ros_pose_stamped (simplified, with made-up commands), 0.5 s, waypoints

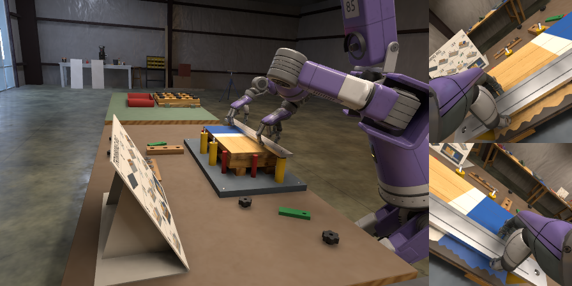R 574 -321 143, -1 0 -100, 86 50 -1, 44, tips 16 16 125, 24 76 125, 7 76 125, -10 42 56. L 406 -35 145, -1 1 -100, -86 -50 0, 45, tips 15 -17 124, 24 -77 125, 6 -77 125, -11 -43 55. Base. Camera 372 1083 450, 21 -94 -28, -97 -24 6
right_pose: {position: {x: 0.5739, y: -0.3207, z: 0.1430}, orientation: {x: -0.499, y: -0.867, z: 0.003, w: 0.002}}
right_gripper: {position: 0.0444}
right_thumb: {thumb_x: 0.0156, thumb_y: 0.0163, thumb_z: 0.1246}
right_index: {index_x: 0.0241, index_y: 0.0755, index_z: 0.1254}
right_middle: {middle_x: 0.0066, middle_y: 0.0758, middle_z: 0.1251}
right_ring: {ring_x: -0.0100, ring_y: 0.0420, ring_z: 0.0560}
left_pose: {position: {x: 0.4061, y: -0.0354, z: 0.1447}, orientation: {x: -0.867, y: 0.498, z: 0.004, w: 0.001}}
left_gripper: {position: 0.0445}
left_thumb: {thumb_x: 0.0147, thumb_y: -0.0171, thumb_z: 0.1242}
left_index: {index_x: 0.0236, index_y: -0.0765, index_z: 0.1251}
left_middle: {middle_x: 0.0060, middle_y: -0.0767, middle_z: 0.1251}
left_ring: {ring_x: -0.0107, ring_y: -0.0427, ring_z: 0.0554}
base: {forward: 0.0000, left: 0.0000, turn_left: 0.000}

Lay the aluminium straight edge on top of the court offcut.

right_pose: {position: {x: 0.5731, y: -0.3210, z: 0.1359}, orientation: {x: -0.501, y: -0.865, z: 0.000, w: 0.001}}
right_gripper: {position: 0.0301}
right_thumb: {thumb_x: 0.0172, thumb_y: 0.0403, thumb_z: 0.1196}
right_index: {index_x: 0.0226, index_y: 0.0612, index_z: 0.1227}
right_middle: {middle_x: 0.0062, middle_y: 0.0645, middle_z: 0.1221}
right_ring: {ring_x: -0.0099, ring_y: 0.0421, ring_z: 0.0559}
left_pose: {position: {x: 0.4063, y: -0.0353, z: 0.1373}, orientation: {x: -0.864, y: 0.504, z: 0.000, w: -0.001}}
left_gripper: {position: 0.0301}
left_thumb: {thumb_x: 0.0169, thumb_y: -0.0403, thumb_z: 0.1190}
left_index: {index_x: 0.0226, index_y: -0.0642, index_z: 0.1230}
left_middle: {middle_x: 0.0064, middle_y: -0.0659, middle_z: 0.1227}
left_ring: {ring_x: -0.0108, ring_y: -0.0428, ring_z: 0.0553}
base: {forward: 0.0002, left: 0.0002, turn_left: 0.000}
